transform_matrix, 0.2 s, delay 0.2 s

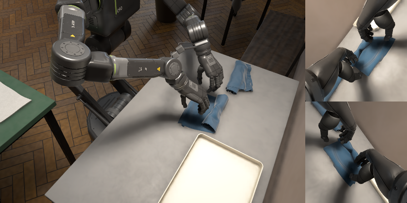R 506 -206 69, 2 1 -100, 92 38 2, 40, tips 15 19 124, 21 74 125, 4 74 126, -12 74 121, -27 76 110. L 510 -80 70, 1 0 -100, -90 43 -1, 40, tips 15 -19 124, 21 -74 125, 4 -74 125, -12 -74 122, -27 -76 109. Base. Camera 640 -800 767, -30 58 -75, 88 48 1
right matrix: -0.382 0.924 0.015 0.506 0.924 0.382 0.007 -0.206 0.001 0.017 -1.000 0.069; gripper: 0.040; thumb: 0.015 0.019 0.124; index: 0.021 0.074 0.125; middle: 0.004 0.074 0.126; ring: -0.012 0.074 0.121; little: -0.027 0.076 0.110
left matrix: -0.432 -0.902 0.007 0.510 -0.902 0.432 0.002 -0.080 -0.005 -0.005 -1.000 0.070; gripper: 0.040; thumb: 0.015 -0.019 0.124; index: 0.021 -0.074 0.125; middle: 0.004 -0.074 0.125; ring: -0.012 -0.074 0.122; little: -0.027 -0.076 0.109
base: 0.000 0.000 0.000

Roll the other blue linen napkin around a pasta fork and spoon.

right matrix: -0.378 0.926 0.005 0.496 0.926 0.378 -0.002 -0.223 -0.004 0.004 -1.000 0.020; thumb: 0.015 0.019 0.125; little: -0.027 0.077 0.110
left matrix: -0.434 -0.901 0.004 0.502 -0.901 0.434 0.001 -0.097 -0.003 -0.003 -1.000 0.021; middle: 0.004 -0.075 0.125; little: -0.028 -0.076 0.109
